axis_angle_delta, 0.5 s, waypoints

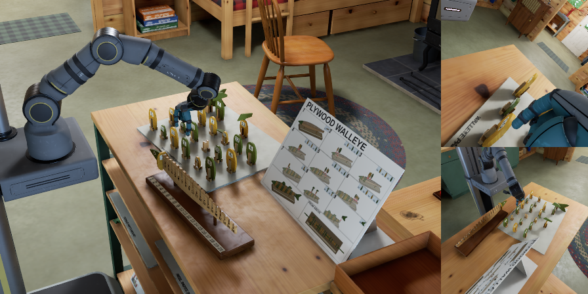R 468 -57 108, -12 -2 -99, -16 99 0, 36, tips 13 6 104, 13 73 105, 5 36 63. Base. Camera -118 -1571 1059, 36 76 -53, 90 -43 0

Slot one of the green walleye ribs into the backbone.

position: 0.1 0.2 0.0; rotation: -0.96 0.28 0.06 0.1; gripper: 3.7; thumb: 0.0 0.0 0.0; index: 0.0 0.0 0.0; middle: 0.0 0.0 0.1
base: 0.0 -2.2 0.0
